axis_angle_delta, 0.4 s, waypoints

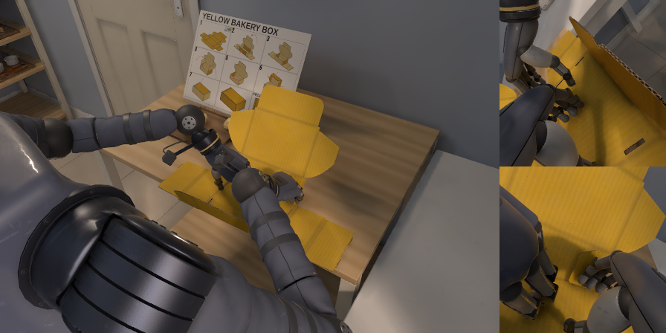R 532 -72 805, 14 15 -98, 98 -17 11, 51, tips 15 13 124, 21 79 125, 4 80 125, -12 81 122, -27 83 109. L 509 36 796, 13 -1 -99, 4 100 -1, 79, tips 13 -1 125, 21 -97 125, 4 -92 125, -12 -89 121, -28 -91 109. Base. Camera -24 -417 1500, 60 45 -66, 56 -82 -5

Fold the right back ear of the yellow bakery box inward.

right position: 0.2 0.0 -0.2; rotation: -0.22 0.97 -0.12 0.2; gripper: 5.3; thumb: 0.0 0.0 0.0; index: 0.0 0.3 0.1; middle: 0.0 -0.1 0.0; ring: 0.0 0.0 0.0; little: 0.0 0.0 0.0
left position: 0.0 0.3 -1.4; rotation: 0.71 0.67 -0.24 1.2; gripper: 7.6; thumb: 0.2 -0.2 0.1; index: 0.0 0.5 0.1; middle: 0.0 -0.1 0.0; ring: 0.0 0.0 0.0; little: 0.0 0.0 0.0
base: 0.0 0.0 0.0
